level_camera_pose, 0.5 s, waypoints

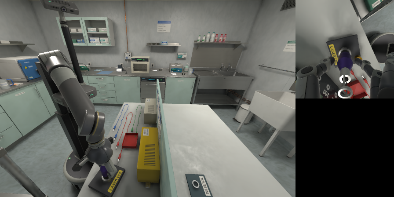R -200 531 295, 0 100 0, -80 0 59, 61, tips 0 -43 176, 30 123 158, 0 41 178, -30 123 158. Base. Camera 1506, 0 46 89, 100 -1 0
R450633324500600500420500559061t500500500i500500500m500500500r500500500 B500500500

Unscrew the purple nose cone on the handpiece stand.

R450633324500600500419500559046t500509500i500502499m500491500r500502498
